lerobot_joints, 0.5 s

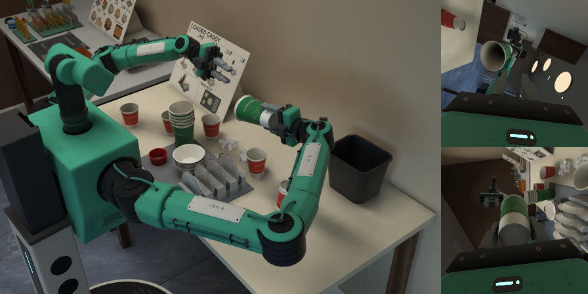R joints 101 71 -96 103 -6 60 6, 543 -238 320, -1 99 -13, 5 -13 -99, 62. L joints 88 37 -70 105 137 -33 60, 549 -50 386, -1 -99 -11, 18 -11 98, 30. Torso joints 535. Camera -394 -1207 1191, 50 64 -59, 77 -64 -5
{"right_j1.pos": 101.4, "right_j2.pos": 70.8, "right_j3.pos": -95.8, "right_j4.pos": 102.8, "right_j5.pos": -6.4, "right_j6.pos": 59.7, "right_j7.pos": 5.9, "right_grip.pos": 56, "left_j1.pos": 88.2, "left_j2.pos": 37.2, "left_j3.pos": -69.9, "left_j4.pos": 105.3, "left_j5.pos": 136.7, "left_j6.pos": -33.2, "left_j7.pos": 59.5, "left_grip.pos": 27, "t1.pos": 535.0}

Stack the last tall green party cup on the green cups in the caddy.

{"right_j1.pos": 99.6, "right_j2.pos": 69.2, "right_j3.pos": -93.8, "right_j4.pos": 107.5, "right_j5.pos": 1.5, "right_j6.pos": 52.3, "right_j7.pos": 4.8, "right_grip.pos": 56, "left_j1.pos": 88.4, "left_j2.pos": 37.1, "left_j3.pos": -69.9, "left_j4.pos": 105.2, "left_j5.pos": 136.7, "left_j6.pos": -33.3, "left_j7.pos": 59.8, "left_grip.pos": 27, "t1.pos": 533.1}
